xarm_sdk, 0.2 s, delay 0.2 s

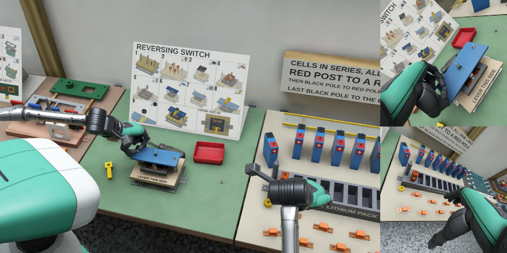R 535 -308 1069, 0 0 -100, 100 0 0, 96, tips 15 -12 123, 21 106 124, 4 106 125, -13 107 122, -28 104 102. L 477 235 949, -1 -2 -100, -100 -1 1, 0, tips 17 -35 106, 20 -55 108, 7 -45 63, -10 -43 56, -22 -42 51. Base. Camera -41 -550 1926, 50 52 -69, 68 -73 -5
right.set_servo_cartesian([534.6, -308.0, 1068.9, -180.0, 0.0, 90.0])
right.set_gripper_position(850)
right.move_thumb(14.9, -12.0, 123.1)
right.move_index(21.1, 105.6, 124.2)
right.move_middle(3.9, 106.3, 125.3)
right.move_ring(-12.5, 106.7, 121.6)
right.move_little(-28.2, 104.4, 102.2)
left.set_servo_cartesian([476.8, 234.8, 948.7, 179.5, -1.0, -89.2])
left.set_gripper_position(2)
left.move_thumb(17.0, -34.8, 106.4)
left.move_index(19.7, -55.0, 108.3)
left.move_middle(6.7, -45.1, 63.4)
left.move_ring(-9.8, -42.7, 56.1)
left.move_little(-22.0, -42.1, 51.3)
base.move(0.0, 0.0, 0.0)

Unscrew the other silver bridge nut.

right.set_servo_cartesian([534.8, -308.5, 1068.7, -180.0, 0.0, 90.0])
left.set_servo_cartesian([475.9, 235.0, 947.4, 179.3, -0.1, -38.6])
left.set_gripper_position(0)
left.move_thumb(18.6, -43.2, 102.2)
left.move_index(20.3, -46.8, 103.6)
left.move_middle(6.7, -44.6, 63.8)
left.move_ring(-9.8, -42.8, 55.8)
left.move_little(-21.4, -41.3, 52.1)
